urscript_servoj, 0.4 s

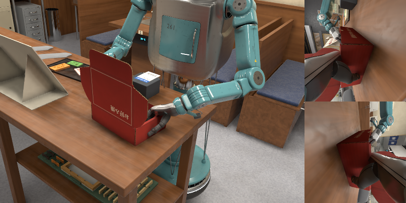R joints 18 19 -28 99 39 -46 -72, 519 -103 27, 66 -4 -75, 13 99 6, 4, tips 11 41 120, 21 59 122, 5 60 123. L joints 26 27 -28 87 68 -47 -97, 546 144 29, 66 -10 -74, 7 99 -7, 5, tips 12 -42 123, 20 -62 124, 5 -63 125. Torso joints 333. Base. Camera 1260 602 630, -74 -47 -48, -57 82 6
servoj([0.3127, 0.3353, -0.4817, 1.7216, 0.6755, -0.8058, -1.2522]) # right
rq_move(246) # right
set_thumb([0.011, 0.041, 0.120]) # right
set_index([0.021, 0.059, 0.122]) # right
set_middle([0.005, 0.060, 0.123]) # right
servoj([0.4507, 0.4683, -0.4887, 1.5248, 1.1922, -0.8202, -1.7003]) # left
rq_move(241) # left
set_thumb([0.012, -0.042, 0.123]) # left
set_index([0.020, -0.062, 0.124]) # left
set_middle([0.005, -0.063, 0.125]) # left
set_torso([0.333])
set_base([0.000, 0.000, 0.0000])

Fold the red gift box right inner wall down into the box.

servoj([0.3131, 0.3480, -0.4905, 1.7233, 0.7004, -0.7832, -1.2762]) # right
rq_move(255) # right
set_thumb([0.018, 0.064, 0.110]) # right
set_index([0.020, 0.048, 0.118]) # right
set_middle([0.005, 0.051, 0.120]) # right
servoj([0.4516, 0.4690, -0.4871, 1.5266, 1.2005, -0.8202, -1.7064]) # left
rq_move(255) # left
set_thumb([0.014, -0.054, 0.119]) # left
set_index([0.020, -0.060, 0.123]) # left
set_middle([0.005, -0.057, 0.123]) # left
set_base([0.000, 0.000, 0.0003])
